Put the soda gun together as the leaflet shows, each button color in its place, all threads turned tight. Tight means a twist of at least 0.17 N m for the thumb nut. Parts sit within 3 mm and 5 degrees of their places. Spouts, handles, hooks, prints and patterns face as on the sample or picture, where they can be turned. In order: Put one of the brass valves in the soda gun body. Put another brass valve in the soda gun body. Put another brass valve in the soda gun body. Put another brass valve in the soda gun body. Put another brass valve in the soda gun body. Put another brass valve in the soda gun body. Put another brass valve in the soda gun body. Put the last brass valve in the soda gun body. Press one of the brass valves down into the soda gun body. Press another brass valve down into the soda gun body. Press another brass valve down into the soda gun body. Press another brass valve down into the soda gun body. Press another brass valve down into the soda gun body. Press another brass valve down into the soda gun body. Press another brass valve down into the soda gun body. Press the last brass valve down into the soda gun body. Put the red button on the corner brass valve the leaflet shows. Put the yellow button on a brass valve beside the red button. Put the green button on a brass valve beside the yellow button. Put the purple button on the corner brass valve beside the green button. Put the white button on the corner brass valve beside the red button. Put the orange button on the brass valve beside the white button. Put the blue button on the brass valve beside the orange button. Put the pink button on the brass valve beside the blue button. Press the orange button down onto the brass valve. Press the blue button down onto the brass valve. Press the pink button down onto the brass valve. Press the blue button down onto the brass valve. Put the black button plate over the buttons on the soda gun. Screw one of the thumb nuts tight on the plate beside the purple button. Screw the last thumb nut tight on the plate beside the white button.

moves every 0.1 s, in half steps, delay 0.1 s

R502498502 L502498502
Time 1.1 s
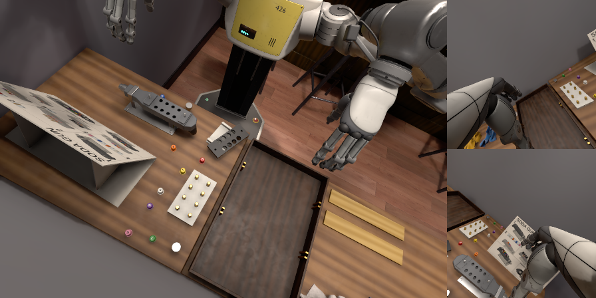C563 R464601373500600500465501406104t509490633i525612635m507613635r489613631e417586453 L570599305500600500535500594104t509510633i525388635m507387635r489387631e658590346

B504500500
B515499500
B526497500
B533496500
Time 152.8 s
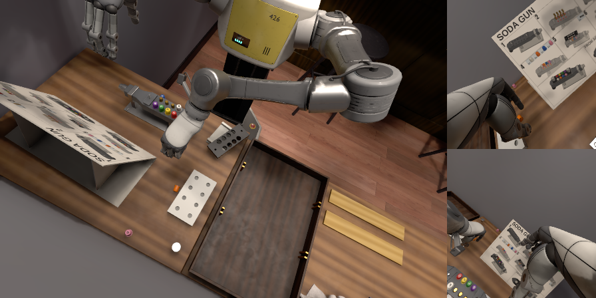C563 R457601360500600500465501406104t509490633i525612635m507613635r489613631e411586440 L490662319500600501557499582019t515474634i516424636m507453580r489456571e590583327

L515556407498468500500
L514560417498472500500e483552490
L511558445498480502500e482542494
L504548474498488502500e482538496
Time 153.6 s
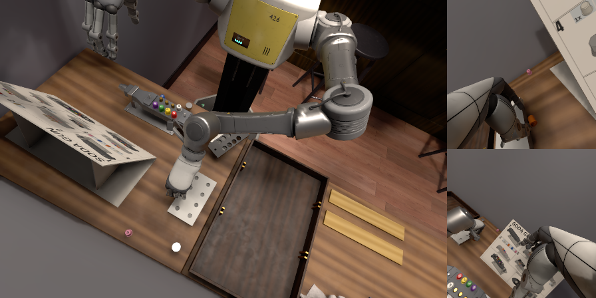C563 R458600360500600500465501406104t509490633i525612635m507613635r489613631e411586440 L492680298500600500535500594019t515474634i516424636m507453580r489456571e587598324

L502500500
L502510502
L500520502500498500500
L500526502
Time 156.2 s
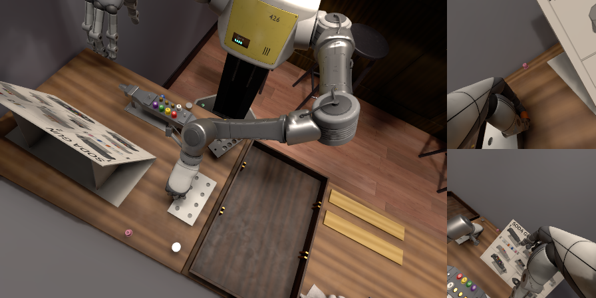C563 R458601360500600501465501406104t509490633i525612635m507613635r489613631e411586440 L492689298500600500533500594003t516465634i517437636m507453577r489456569e585605324

L502484502t501485496m500500497r500500497
L502476502t501485496m500500497r500500497
L500474502t501485496m500500497r500499497e496482504
L500474502t501485496m500500497r500499497
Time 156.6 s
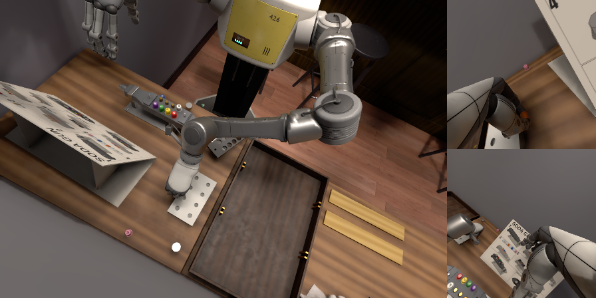C563 R458601360500600500465501406104t509490633i525612635m507613635r489613631e411586440 L492687298500600500533500594004t516465634i517437636m507452573r489456565e585603324

L500474502t501485495m500500497
L502480502t501485495m500500497r500499498
Lt501485495m500499497
Lt501485496r500499499
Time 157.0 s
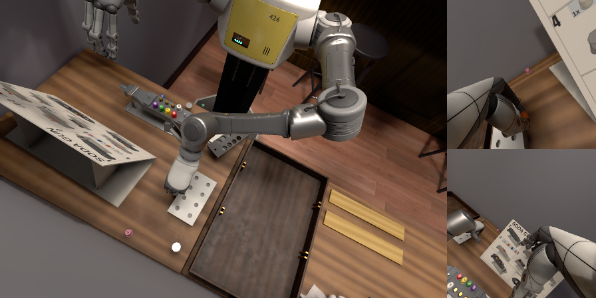C563 R457601360500600500465501406104t509490633i525612635m507613635r489613631e411586440 L491682298500600500533500594004t516465634i517437636m507452569r489455562e585600324

Lt501485496r500499499
Lt501485496
L502486502500498500500t501485495
L500468504500494500500t501485495
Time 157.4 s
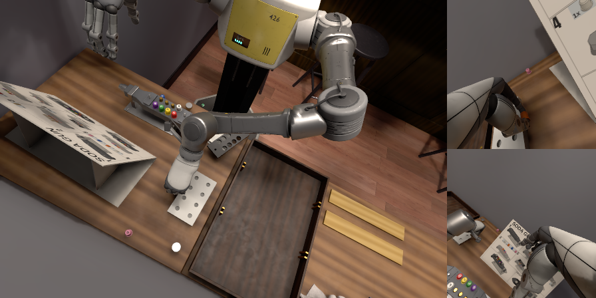C563 R458601360500600500465501406104t509490633i525612635m507613635r489613631e411586440 L491682298500600500533500594004t516465634i517437636m507451568r489454560e585599324

L495462516498486500500t501485495
L487474535498474500500t501485496
L477490550500466500500t501485496e438492522
L473500556500462500500t501485496
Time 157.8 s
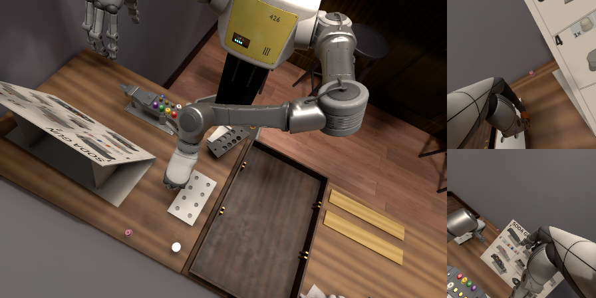C563 R458600360500600500465501406104t509490633i525612635m507613635r489613631e411586440 L490676301500600500523500597004t516465634i517437636m507451568r489454560e582596326

L475510554500462500500t501485495
L477518550500462500500t501485495
L482526541500470498500t501485495
L490536525500480498500t501485496
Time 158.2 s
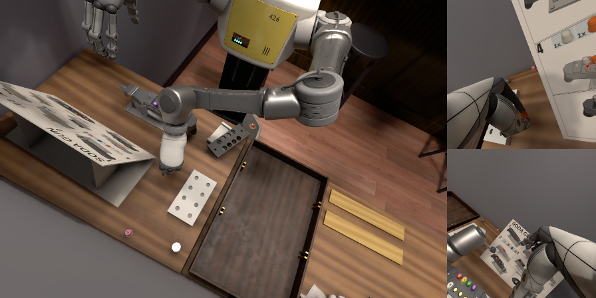C563 R457601360500600500465501406104t509490633i525612635m507613635r489613631e411586439 L484678312499600500495500600004t516465634i517437636m507451567r489454560e568597331

L497532512500490500500t501485496
Lt501485496
Lt501485496
Lt501485495
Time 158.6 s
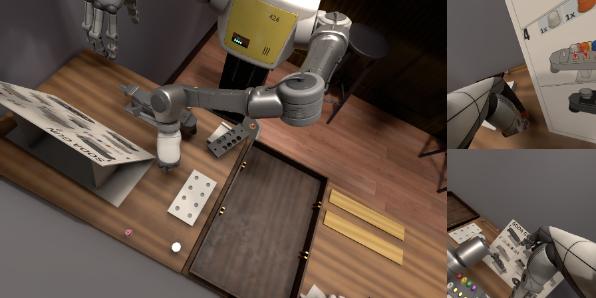C563 R457601360500600501465501406104t509490633i525612635m507613635r489613631e411586439 L482684316500600500485500599004t516465634i517437636m507451567r489454560e562602333

Lt501485495
Lt501485495
Lt501486496
Lt501486496
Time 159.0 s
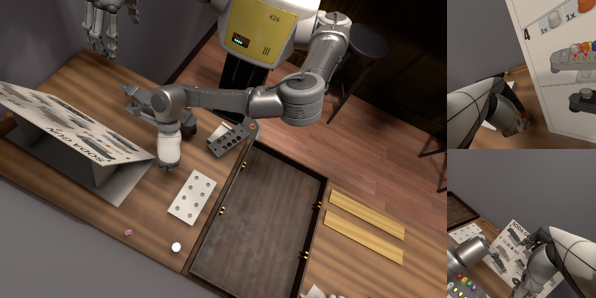C563 R458601360500600500465501406104t509490633i525612635m507613635r489613631e411586439 L482684316500600500485500599003t516464634i517437636m507451567r489454560e563602333

L504506500t501486496
L504518500t501486496
L502522502t501486496e492512503
L502518502t501486496
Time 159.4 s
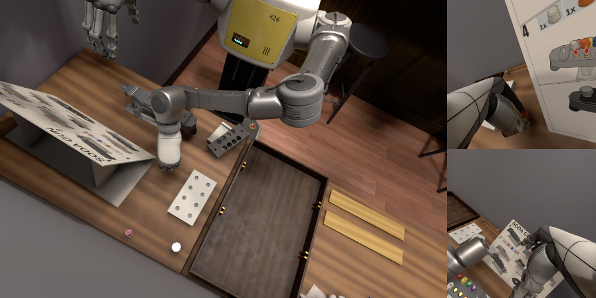C563 R458601360500600500465501406104t509490633i525612635m507613635r489613631e411586439 L482686316500600500485500599004t516464634i517437636m507451567r489454560e562603333

L502510502t501486496
L504506502t501486496
L504502500t501486496
Lt501486496
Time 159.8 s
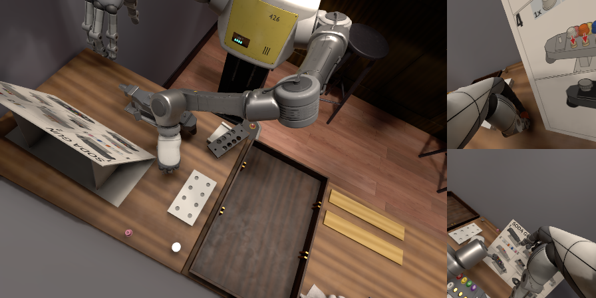C563 R457601360500600500465501406104t509490633i525612635m507613635r489613631e411586439 L482689316500600500485500599004t516464634i517437636m507451567r489454560e562604333

Lt501486496
Lt501485496
Lt500487496i502514496
Lt500494498i501506498
Lt500500499i500500499
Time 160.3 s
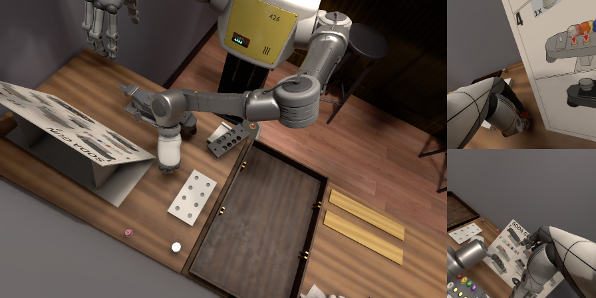C563 R458601360500600500465501406104t509490633i525612635m507613635r489613631e411586439 L482689316500600500486500599004t516465634i517437636m507451567r489454560e562604333

Lt500501500i500499500
hold
Lt500501500i500499500
Lt500502500i500498500
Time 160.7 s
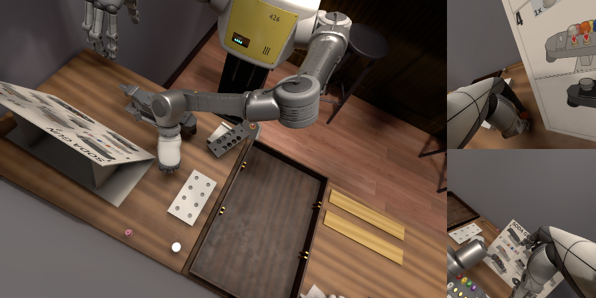C563 R458601360500600500465501406104t509490633i525612635m507613635r489613631e411586439 L482689316500600500486500599007t516466634i517436636m507451567r489454560e562605333

Lt499505500i499494500m500500502r500501502
Lt498509500i499491500r500502505
L502498502t499506500m500501507r500501506
Lt500502500m500501504r500501506
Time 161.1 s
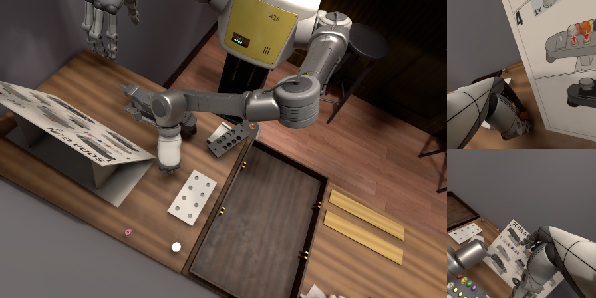C563 R458601360500600500465501406104t509490633i525612635m507613635r489613631e411586439 L482689315500600500486500599015t515472634i516430636m507451569r489455562e562605333

Lm500501507r500501506
Lm499500506
Lm499500506
Lm500500502r500500501
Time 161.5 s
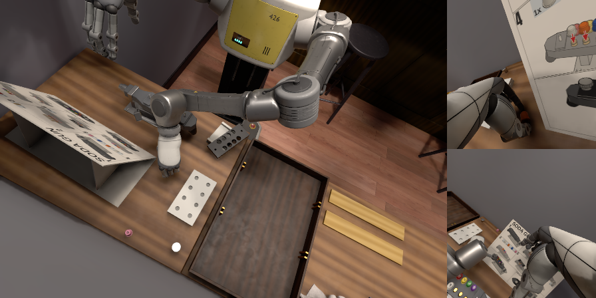C563 R458601360500600500465501406104t509490633i525612635m507613635r489613631e411586439 L482689316500600500486500599018t515474634i516426636m507453578r489456570e562605333

L502492502m500500502
L502484502m500500501
L504474500
L504468500
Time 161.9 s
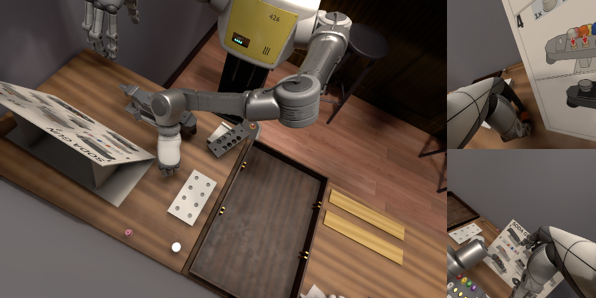C563 R458601360500600500465501406104t509490633i525612635m507613635r489613631e411586439 L482688316500600500485500599018t515474634i516425636m507453580r489456571e562604333

L502466500
L502468500
L504478500
hold
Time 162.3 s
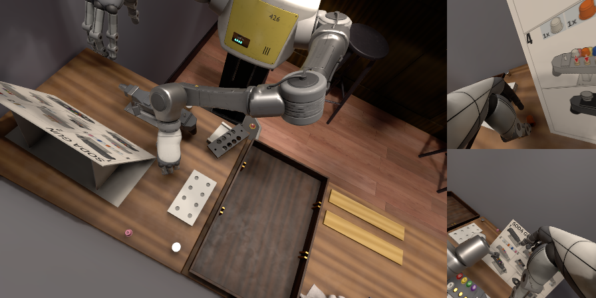C563 R458601360500600500465501406104t509490633i525612635m507613635r489613631e411586439 L482681316500600500486500599018t515474634i516425636m507453580r489456571e563600333

L502496502
hold
Lt500499500
L502486502500502502500
L504472500500508504500
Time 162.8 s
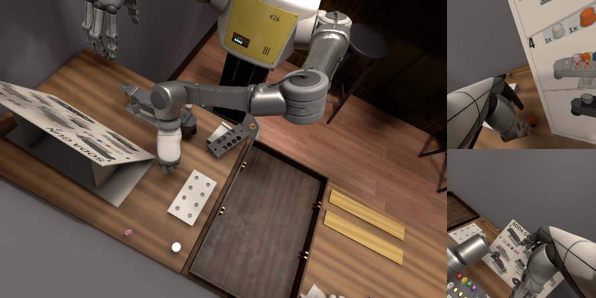C563 R457601360500600500465501406104t509490633i525612635m507613635r489613631e411586439 L482681316500600500486500599018t515473634i516425636m507453580r489456571e563599333

L506468501499518508500
L506474501499526514500e544484482
L506480499500532516500e552488479
L506482499502534516500
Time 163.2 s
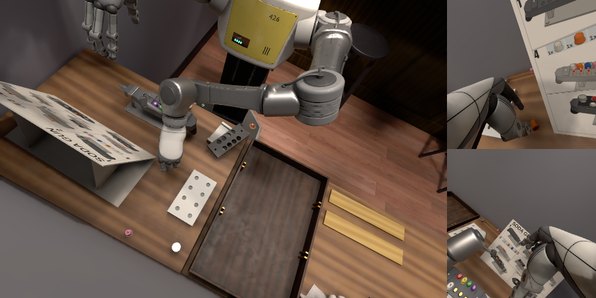C563 R458601360500600500465501406104t509490633i525612635m507613635r489613631e411586439 L482675316493600500500500600017t515473634i516425636m507453580r489456571e569596331

L506482497502534518500
L506482497502534518500
L507484495504534516500
L507484493506534517500
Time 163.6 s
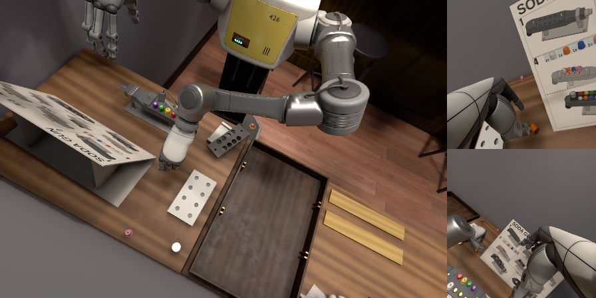C563 R458601360500600500465501406104t509490633i525612635m507613635r489613631e411586440 L482671315480598506528500596017t515473634i516425636m507453580r489456571e586596325

L505486488506534517500
L505486486508534517500e555514487
L506490482510534517500e547512490
L506494480510534517500
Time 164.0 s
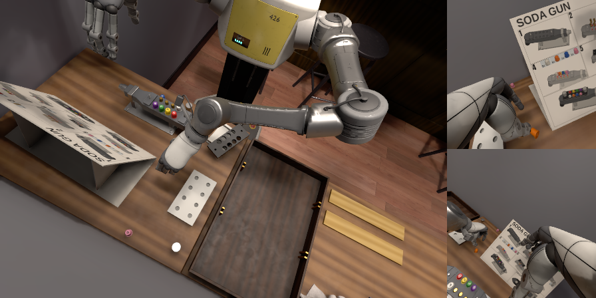C563 R458601360500600500465501406104t509490633i525612635m507613635r489613631e411586440 L483669313473595515549500587017t515473634i516425636m507453580r489456571e595598322

L506502480511532515500
L506506482511532513500
L505510484513534513500
L503512486513534513500
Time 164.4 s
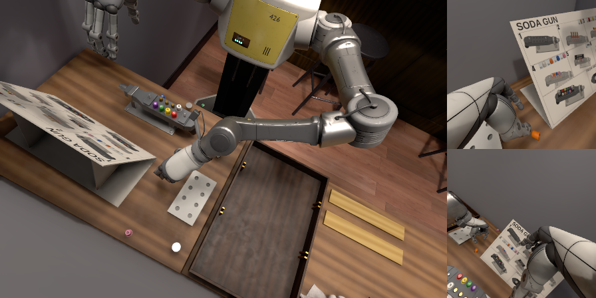C563 R458601360500600500465501406104t509490633i525612635m507613635r489613631e411586440 L483669310470590530569499573017t515473634i516425636m507453580r489456571e602600321

L503510486511532511500e480486504
L501512488511530511500e488538495
L501514494513530509500
L502518496515532507500
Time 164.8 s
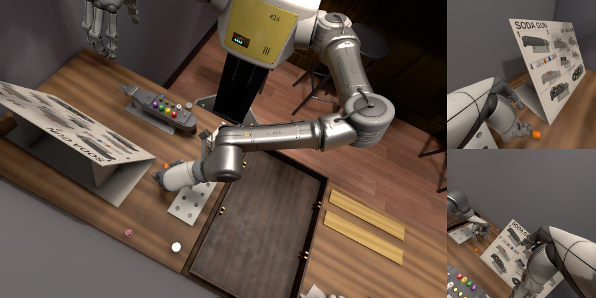C563 R457601360500600500465500406104t509490633i525612635m507613635r489613631e411586440 L483672307471584545584500555017t515473634i516425636m507453580r489456571e601600321

L504516498515536507500
L502516500515536507500
L500516498516536505500
L498516498516534505500
